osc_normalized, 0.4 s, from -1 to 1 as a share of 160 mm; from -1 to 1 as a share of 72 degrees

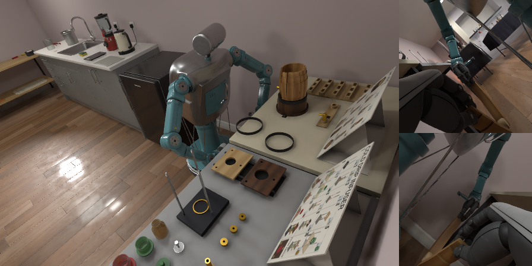R 306 -111 489, 0 55 -83, -4 83 55, 2, tips 15 37 124, 24 54 125, 6 55 125. L 303 93 488, 3 -56 -83, -2 83 -56, 2, tips 16 -37 124, 24 -54 125, 6 -55 125. Base. Camera 1160 -919 1575, -65 47 -60, 69 69 -21

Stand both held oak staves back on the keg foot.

[-0.009, 0.000, 0.028, 0.004, 0.009, 0.000, 1.00, 0.000, 0.000, 0.000, 0.000, 0.000, 0.000, 0.000, 0.000, 0.000, -0.007, -0.001, 0.030, -0.001, 0.006, 0.000, 1.00, 0.000, 0.000, 0.000, 0.000, 0.000, 0.000, 0.000, 0.000, 0.000, 0.000, 0.000, 0.000]
